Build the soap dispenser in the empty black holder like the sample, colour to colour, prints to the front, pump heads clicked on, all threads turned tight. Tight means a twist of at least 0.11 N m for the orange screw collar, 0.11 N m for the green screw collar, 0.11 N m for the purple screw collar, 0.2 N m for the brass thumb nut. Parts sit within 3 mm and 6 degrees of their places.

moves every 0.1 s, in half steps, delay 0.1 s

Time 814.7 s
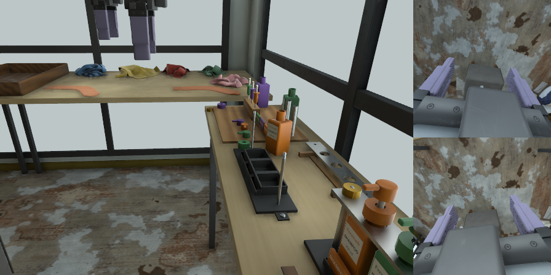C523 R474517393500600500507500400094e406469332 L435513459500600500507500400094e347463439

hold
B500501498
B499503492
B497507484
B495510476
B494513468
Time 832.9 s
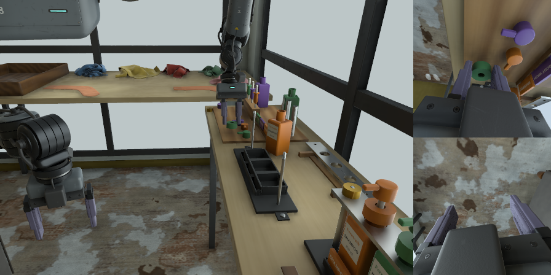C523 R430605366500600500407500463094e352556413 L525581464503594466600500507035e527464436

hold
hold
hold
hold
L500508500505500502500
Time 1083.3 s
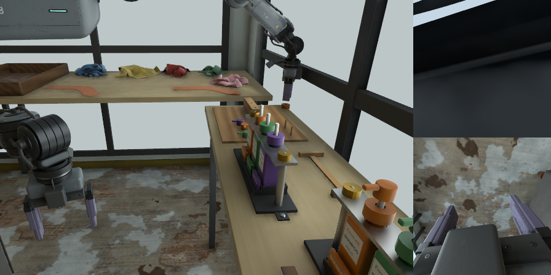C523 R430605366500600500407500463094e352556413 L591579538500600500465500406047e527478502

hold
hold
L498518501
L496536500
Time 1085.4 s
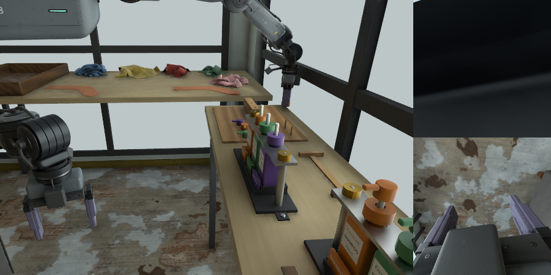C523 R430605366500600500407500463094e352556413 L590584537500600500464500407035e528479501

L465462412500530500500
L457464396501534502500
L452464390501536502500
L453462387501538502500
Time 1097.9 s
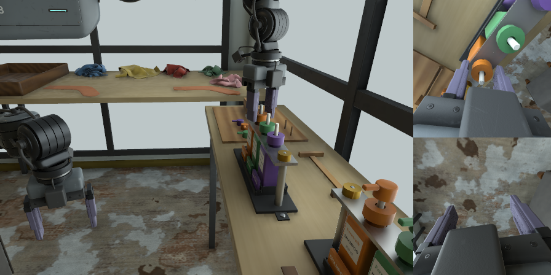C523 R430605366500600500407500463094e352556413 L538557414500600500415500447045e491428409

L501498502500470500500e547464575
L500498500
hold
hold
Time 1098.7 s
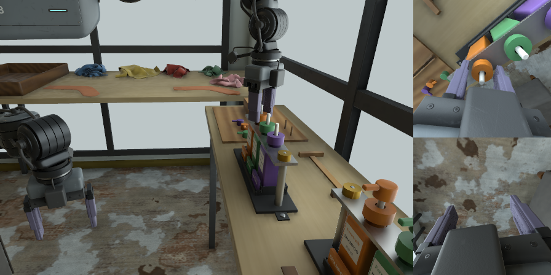C523 R430605366500600500407500463094e352556413 L539557414500600500429500430045e498422421

hold
hold
L500500500500504500494
L500500500500538500500
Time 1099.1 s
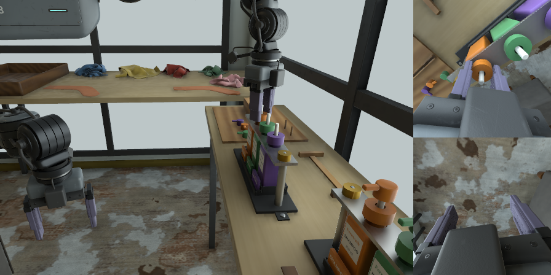C523 R430605366500600500407500463094e352556413 L539557414500600500429500430035e498422421

L500500500500582500500
L503500501500606500500e467526447
L503500501502610499500e445554411
L500500500502610499500e447558417
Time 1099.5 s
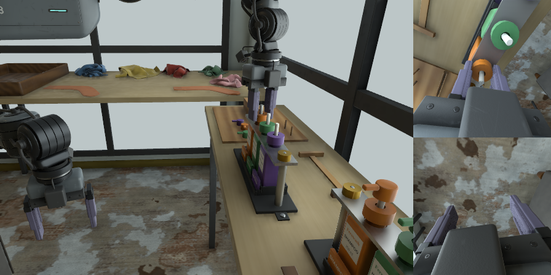C523 R430605366500600500407500463094e352556413 L539557414500600499403500475035e494425414

L500500500502612499500
L501500502500612500500
L501500502500610500500
L500500500502610499500
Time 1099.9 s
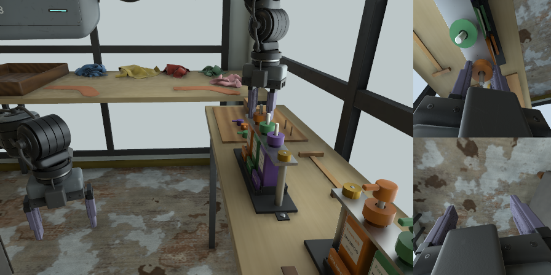C523 R430605366500600500407500463094e352556413 L539557413500600500418500557035e486435401

L500500500502610499500
L501500502501612502500
L501500502501612502500e490526485
L501500502502610499500
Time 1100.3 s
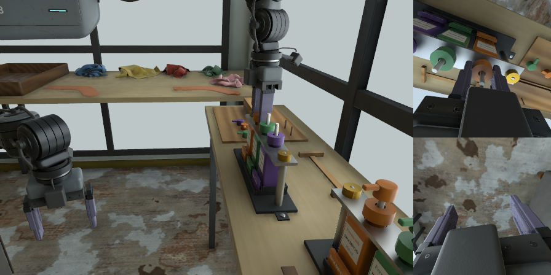C523 R430605366500600500407500463094e352556413 L539557413500600500489500599035e482442396

L498500501502610499500
L499500503500610500500
L501500502500612500500e495524489
L501500502502612499500
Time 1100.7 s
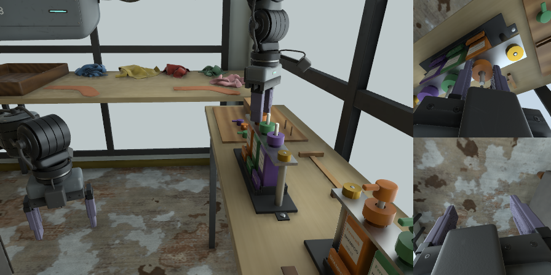C523 R430605366500600500407500463094e352556413 L538558413500600500567500574035e479448393

L501500502502610499500e491516491
L501500502502610499500
L501500502500612500500e494522492
L501500502500612500500
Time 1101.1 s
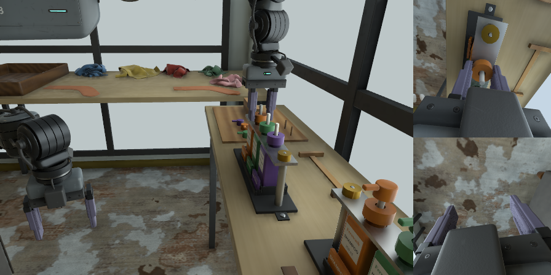C523 R430605366500600500407500463094e352556413 L538558413500600500600500498035e478453391

L501500502500610500500
L503500501502610499500e497524495
L503500501502610499500e496504497
L501500502500612500500e503502501
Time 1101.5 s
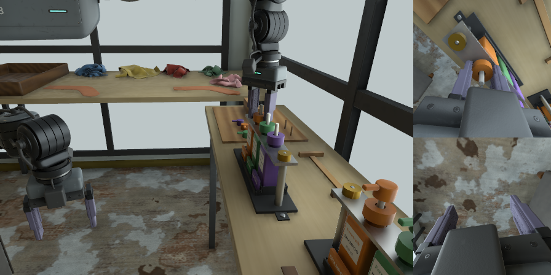C523 R430605366500600500407500463094e352556413 L538558413500600500564500423035e476458389

L501500502500612500500e500500500
L501500502502610499500e501494502
L500500500502610499500
L500500500502612499500e496520496
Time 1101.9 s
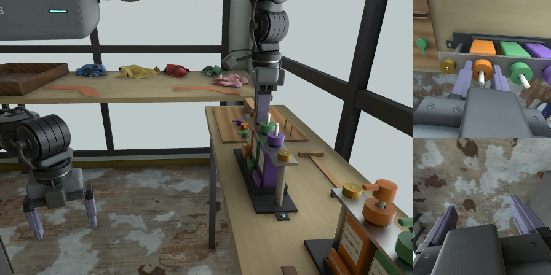C523 R430605366500600500407500463094e352556413 L538558414500600500485500401035e476458389

L500500500502608499500e492532493
L500500500500572500500e495534494
L501500502502528499500
L503500501502508499500
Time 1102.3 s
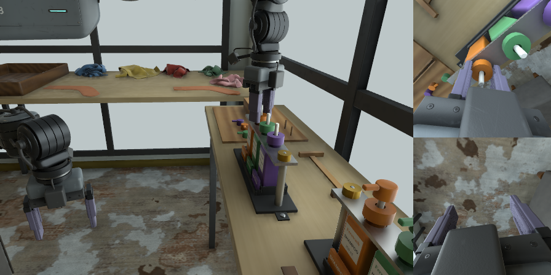C523 R430605366500600500407500463094e352556413 L538558413500600499423500436035e475464388

hold
L501500502500502500511
hold
hold
hold
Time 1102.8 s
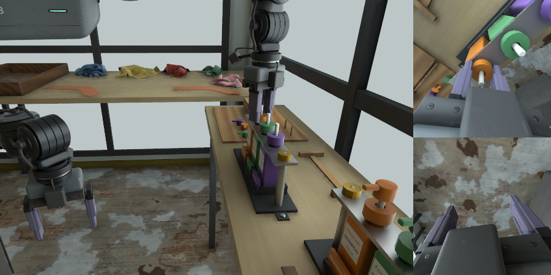C523 R430605366500600500407500463094e352556413 L538558413500600500421500438035e475464387

hold
L500500500
hold
L500484500e497500499
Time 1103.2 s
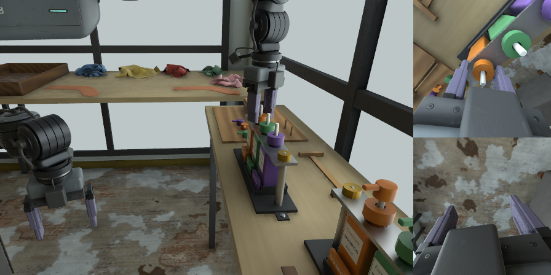C523 R430605366500600500407500463094e352556413 L539558414500600500421500439046e475464388

L501462502500498500500e492496497
L501440515500486500500e496456504
L498426532500472500500e503406519
L499450556500452500500e519394533
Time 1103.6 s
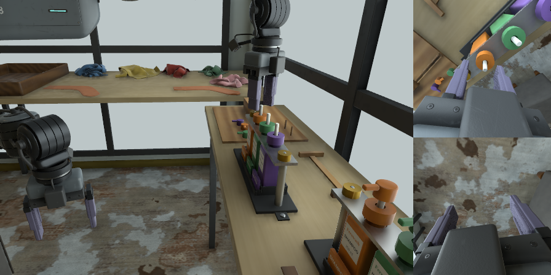C523 R430605366500600500407500463094e352556413 L538548416500600500426500433046e474460388

L496490576500432500500e534436532
L494522590501420502500e548484525
L494542595501418502500e561510523
L494564586500426500500e564538520
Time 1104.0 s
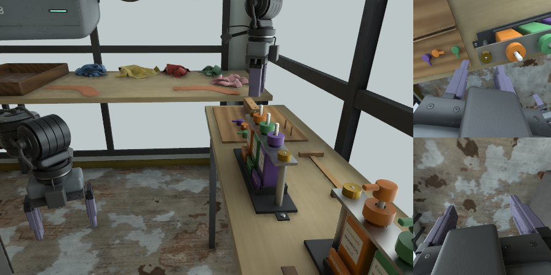C523 R430605366500600500407500463094e352556413 L538547433500600500470500404046e481446394

L496582572500436500500e561558514
L496596560502446499500e562570521
L498600550502454499500e557566525
L497582539500466500500
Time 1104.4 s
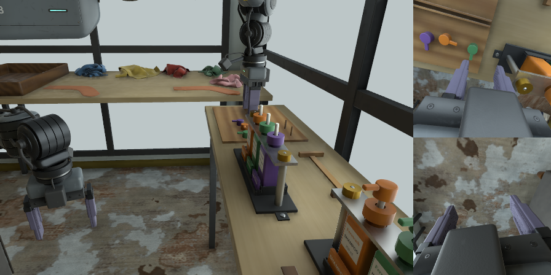C523 R430604366500600500407500463094e352556413 L537566449500600500517500402046e496457399

L498556528500478500500
L500530513499488498500
hold
hold
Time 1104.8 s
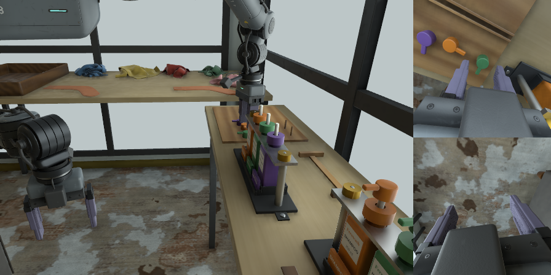C523 R430605366500600500407500463094e352556413 L537577454500600500532500405046e503466403

hold
L500518500500500500491
L499538498
L499544498
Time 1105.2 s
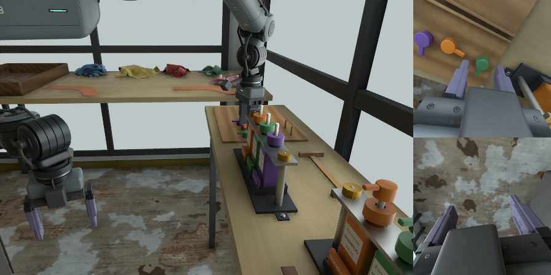C523 R430605366500600500407500463094e352556413 L537580454500600500532500405046e504468403

L499540498
L500524500
L500508500
hold
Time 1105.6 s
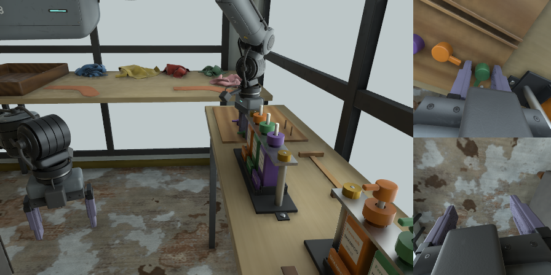C523 R430605366500600500407500463094e352556413 L537587454500600500532500405037e505474403

hold
hold
hold
L500500500500500500476
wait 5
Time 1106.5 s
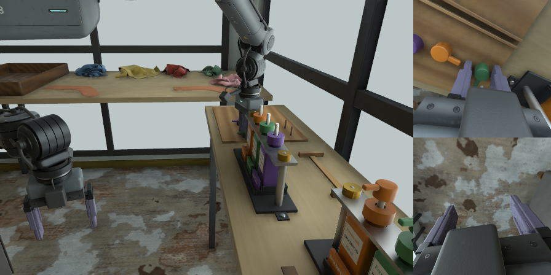C523 R430605366500600500407500463094e352556413 L537587453500600500532500405029e505474403

hold
hold
L500488500
L501466497
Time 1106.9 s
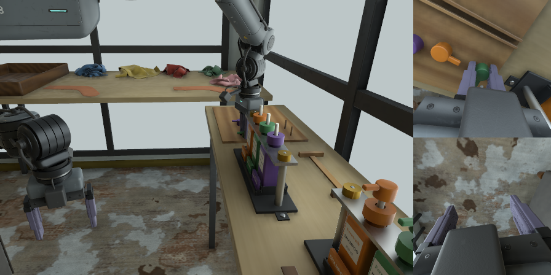C523 R430605366500600500407500463094e352556413 L537587453500600500532500405023e505474403

L502438486
L503410470e465426479
L502392454501500502500e450410476
L504386445e439412477
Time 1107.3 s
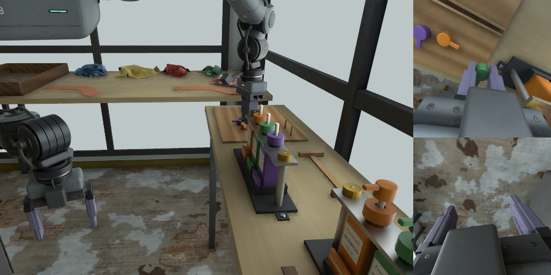C523 R430605366500600500407500463094e352556413 L537570449501600500532500405023e500463401

L505396430e431422479
L504412413e425436479
L504430397e428452480
L508446386e436464485
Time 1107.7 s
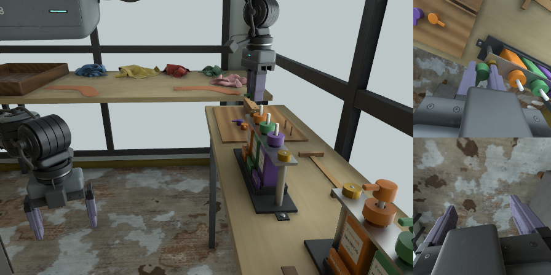C523 R430605366500600500407500463094e352556413 L538549432500600500532500405023e485446396

L507464380e448476490
L507480380e462490490
L506490396e477496494
L504496424
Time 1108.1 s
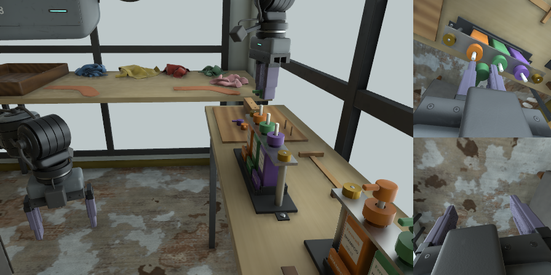C523 R430604366500600500407500463094e352556413 L539542406500600501532501405023e473441393

L504498453
hold
hold
hold
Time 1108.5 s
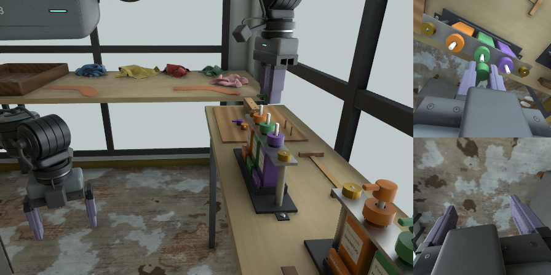C523 R430605366500600500407500463094e352556413 L539541397500600500532500405023e472441393

hold
L500514500
L503528501
L503528501
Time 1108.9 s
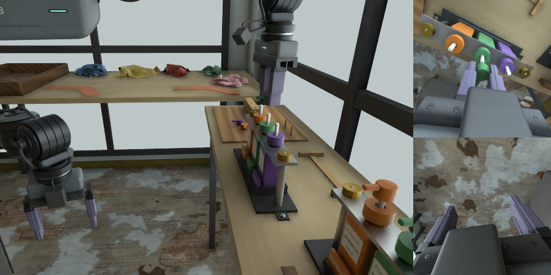C523 R430605366500600500407500463094e352556413 L539543397500600500532500405023e472442393

L500522500
L500516500
L500512500
L498512501
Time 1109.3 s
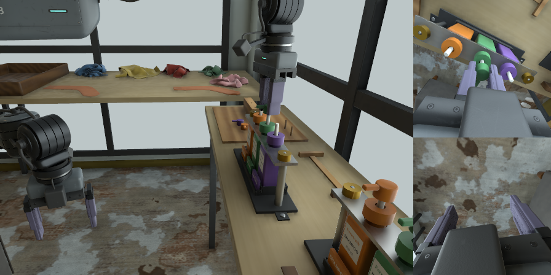C523 R430605366500600500407500463094e352556413 L540548397500600500532500405023e473445392

L498512501
hold
hold
L496514502
L495522503
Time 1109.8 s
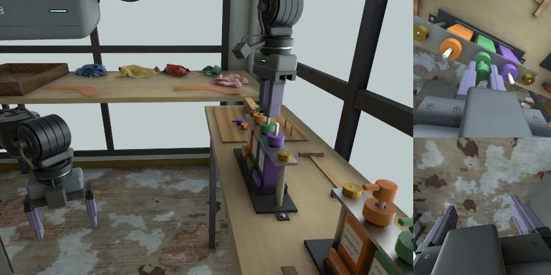C523 R430605366500600500407500463094e352556413 L540549397500600500532500405023e474446391

L494526501
L492528502
L492526502
hold
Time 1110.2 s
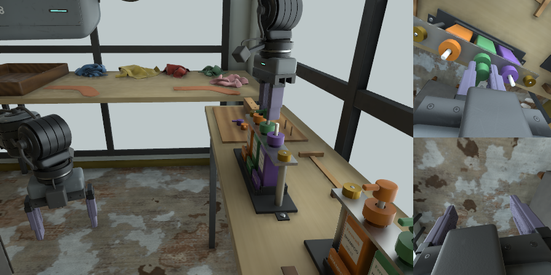C523 R431605366500600500407500463094e352556413 L540551397500600500532500405024e473447391

hold
hold
L496510502
L498502501
L498500501
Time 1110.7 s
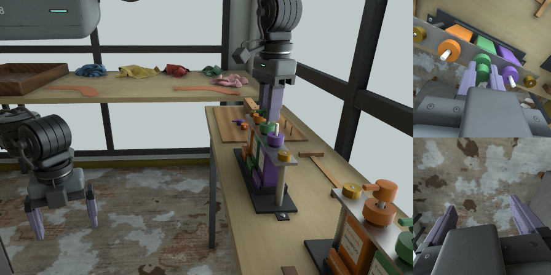C523 R430605366500600500407500463094e352556413 L540551397500600500532500405023e474447391

L500500500
hold
hold
L500500500500500500512
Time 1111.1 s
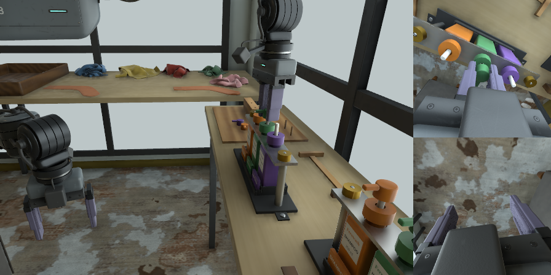C523 R430605366500600500407500463094e352556413 L540551397500600500532500405023e474447391

hold
hold
hold
L500498500
L500484500e496482504
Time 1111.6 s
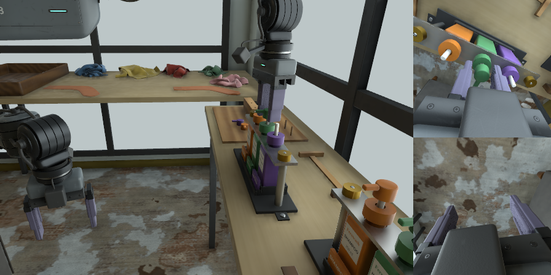C523 R430605366500600500407500463094e352556413 L540551397500600500532500405035e474447391

L500470500
L500464500
L500466500
L500478500
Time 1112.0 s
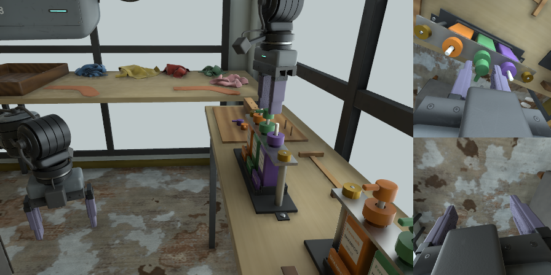C523 R430605366500600500407500463094e352556413 L540546397500600500532500405035e473443392

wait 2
L500502500500500500465
hold
L500500500
hold
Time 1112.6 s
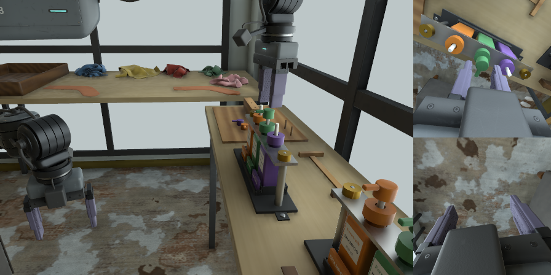C523 R430605366500600500407500463094e352556413 L540543397500600500532500405035e472442393

hold
hold
hold
hold
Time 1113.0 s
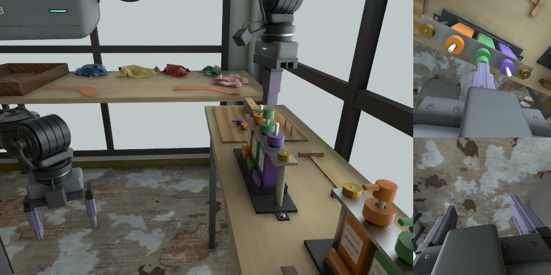C523 R430605366500600500407500463094e352556413 L540543397500600500532500405000e472442393

L500502500
L500508500
L500516500
L497520499
L496520500
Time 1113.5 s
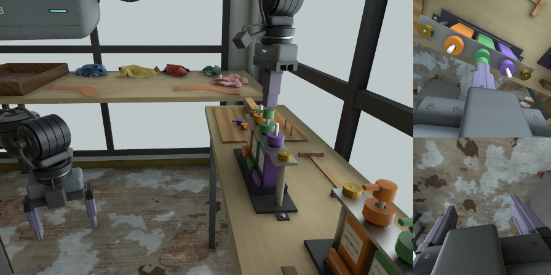C523 R430605366500600500407500463094e352556413 L540545397500600500532500405000e473443392

L496518500
L492526502
L490534503
L488540504
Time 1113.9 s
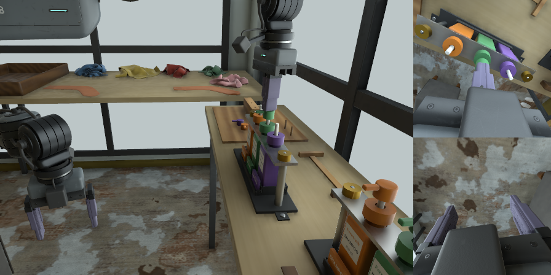C523 R431604366500600500407500463094e352556413 L539546397500600500532500405000e472444392

L488542504
hold
hold
L492526502
L496512502
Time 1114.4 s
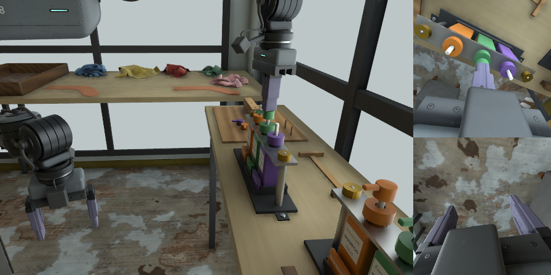C523 R431605366500600500407500463094e352556413 L539546397501600500532500405000e472444391

L498498501
L502486499
L504484498e500486504
Le500488504
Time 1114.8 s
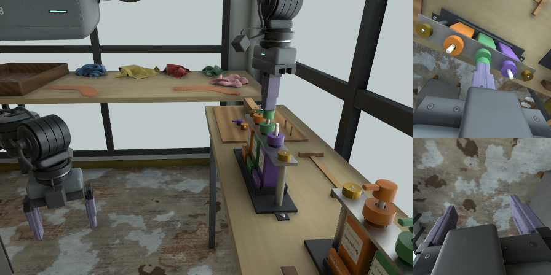C523 R430605366500600500407500463094e352557413 L539545397500600500532500405000e472444392

hold
hold
hold
hold
